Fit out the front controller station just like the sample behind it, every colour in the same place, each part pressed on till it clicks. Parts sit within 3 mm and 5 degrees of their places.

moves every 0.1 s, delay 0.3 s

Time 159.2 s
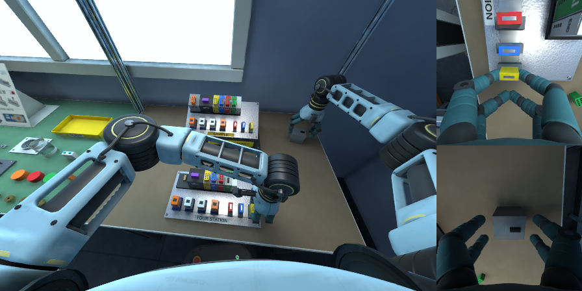C551 R596623367500600500594500467072t519456631i519544631m481544631r481456631e601559291 L532623282500600496512504599021t519518630i519481631m481496626r481506626e457557298

R499501499 L499507499t500474488i500539476
R499500499 L499502499
L499498499
L499498499
L499498499
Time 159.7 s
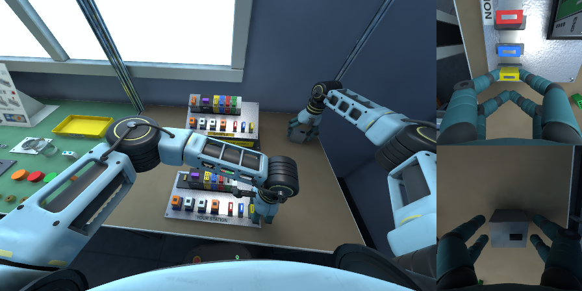C551 R596626367500600500594500467072t519456631i519544631m481544631r481456631e601560291 L532624282499600496512504599021t519518630i519481631m481496626r481506626e458558298

hold
hold
hold
Rt500512500i500489500m500489500r500511500 L499500499t500486495i500522491m500512493r500488493
R499498498 Lt500499500i500499500m500499500r500499500
Rt500512500i500489500m500489500r500511500 Lt500502500i500498500m500498500r500502500
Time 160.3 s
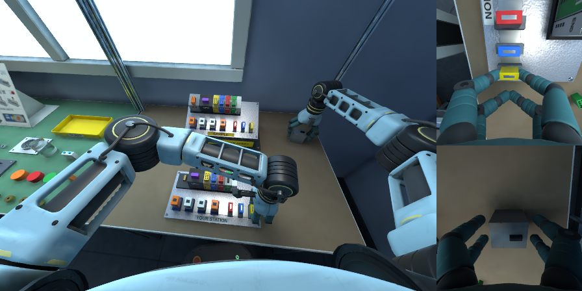C551 R596625367500600500594500467072t519456631i519544631m481544631r481456631e601560291 L532624282500600496512504599021t519518630i519481631m481496626r481506626e457558297

R498497498t500512500i500488500m500488500r500512500 Lt500504500i500496500m500496500r500504500
R499494499t500499500i500488500m500488500r500512500 L499498498t500510500i500491499m500485502r500514502
R497486498500501499500t500505499i500491499m500491499r500508499 L498493499t500512500i500491499m500483503r500517503
R489470494500503499500t500516495i500476493m500476493r500523493 L494481500t500507501i500494500m500483504r500516504
R476453489500507500500t500528491i500464486m500463485r500538485 L487469501t499501501i500498500m500488503r500512503
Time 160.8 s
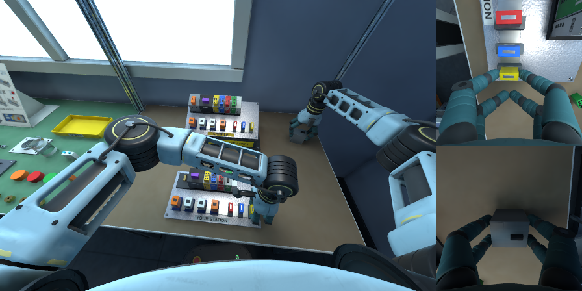C551 R596625367500600500594500467050t519468632i519534632m481533632r481467632e601559291 L532624282500600496512504599031t519523630i519476631m481490627r481510627e457558297

R457440481500512500500t500529490i500460483m500460482r500542482 L472458502500501500500
R441434474500517500500t500527491r500540483 L457452504m500496501r500504501
R430436469500520500500m500459482 L444451506
R425442466500522500500e495481504 L438455508500501501500
R424459466499522500500e490485508 L435466508500502501500m500499500r500501500
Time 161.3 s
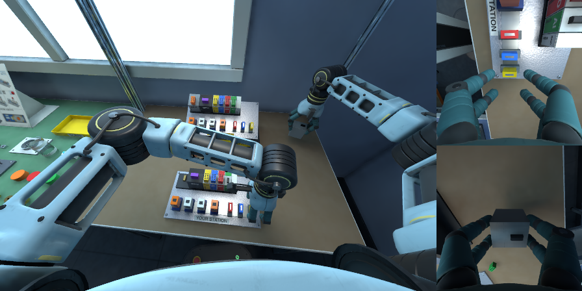C551 R583606362500600501589500455047t519469630i519532632m481532632r481469631e604553288 L524611283501600496513504599042t518529631i519471631m481473631r481527631e448551299

R424475466499522501500 L435478508
R425489466499522501500 L434489508500502502500
R424495466499523501500 L434496508501502502500
R424498465499523501500 L434499507
R423499465499522501500 L434500507
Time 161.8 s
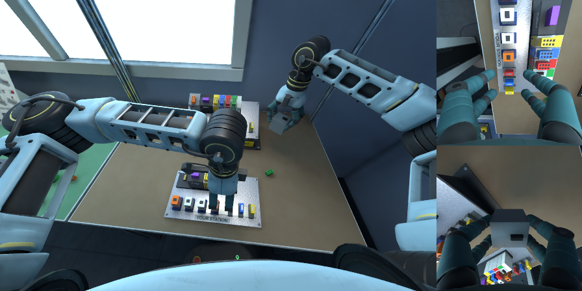C551 R552589348501600501570500429047t519469630i519532632m481532632r481468631e602547291 L497596287501600497514503599042t518529631i519471631m481471631r481529631e421545297

R423499466499522501500 L434500507500501501500
R423499466499522501500 L434500507501502501500
R424499466500522501500 L434500508
R424499465500522501500 L434500508501502501500e454501443
R425499465500523501500 L435500507
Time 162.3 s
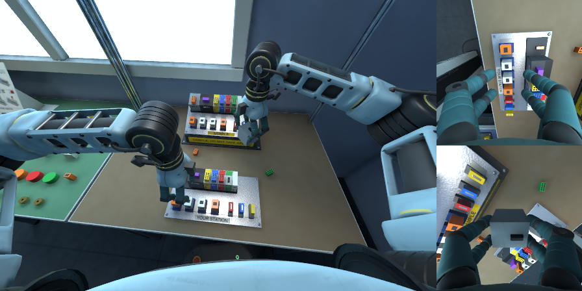C551 R519589335501600500542500409047t519469630i519532632m481532632r481468631e587546301 L469596291501600498517501599042t518529631i519471631m481471631r481529631e393547282

R425501465500523501500 L435500507
R425508466500522501500 L435500507500501501500
R427516467500521501500 L436500508501502501500
R437527471500519501500 L441500507
R450535476500515501500 L448500506
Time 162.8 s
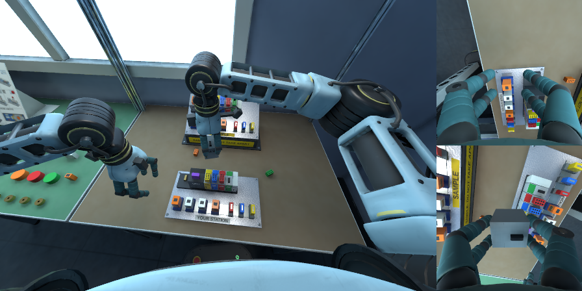C551 R490590322501600500513500401047t519469630i519532632m481532632r481468631e567545307 L444597295501600499518500598042t518529631i519471631m481471631r481529631e378549262

R470532485500510501500 L464499504
R486523492 L479499502
R496511496 L491499500
R500504498
L500500499
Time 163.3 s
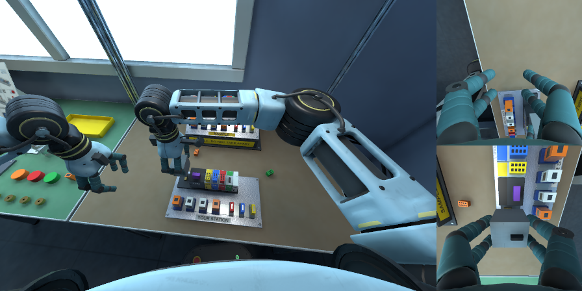C551 R467603313501600500490500401047t519469630i519532632m481532632r481468631e544549306 L422597299501600500520500598042t518529631i519471631m481471631r481529631e373550241

hold
hold
hold
L501499499
R502499500 L502499499
R503500500 L503499499
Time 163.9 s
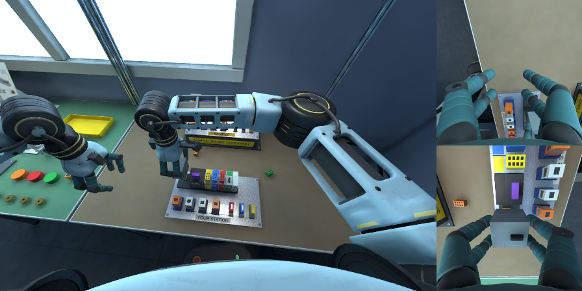C551 R467604312500600500489500401047t519469630i519532632m481532632r481468631e543550306 L420597299500600500520500598042t518529631i519471631m481471631r481529631e372550240

hold
R503499499 L502499499
hold
hold
hold
R501499499t500524494i500459482m500492498r500507498
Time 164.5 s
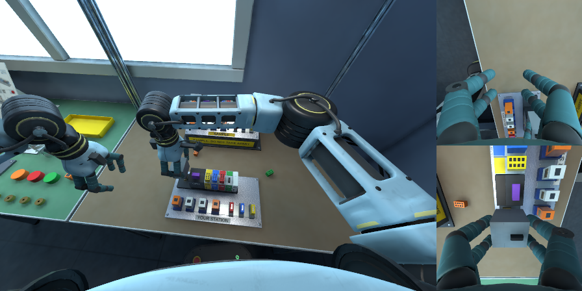C551 R467604312500600500489500401047t519469630i519532632m481532632r481468631e544550306 L421597299500600500520500598042t518529631i519471631m481471631r481529631e372550240

Rm500516500r500485500
Rr500485500
Rm500516500r500485500
Ri500460483m500509499
Rm500501500r500499500
Rm500497500r500503500
hold
